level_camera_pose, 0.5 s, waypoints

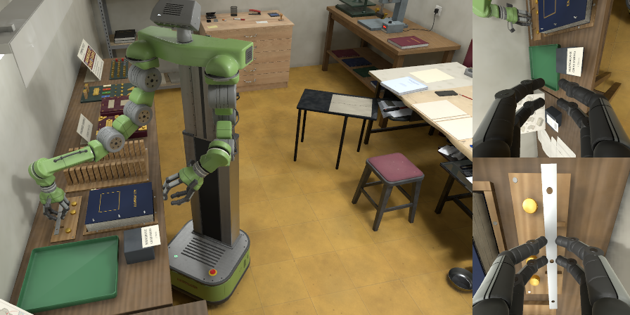R -791 1170 1207, 0 100 0, -97 0 -25, 11, tips 19 -13 145, 18 14 146, -18 14 146, -18 -13 146. L -253 930 1050, -73 67 -13, 66 74 12, 20, tips 18 18 147, 18 -18 146, -18 -18 146, -18 18 147. Base. Camera 1208, -1 58 81, 100 1 0
R302793552500600500403500475011t500500500i500500500m500500500r500500500 L437732513427567487566574512020t500500500i500500500m500500500r500500500 B500500500

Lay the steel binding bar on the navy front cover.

R323779552500600500423500436000t500529483i500458471m500460472r500541472 Li500501501m500501501
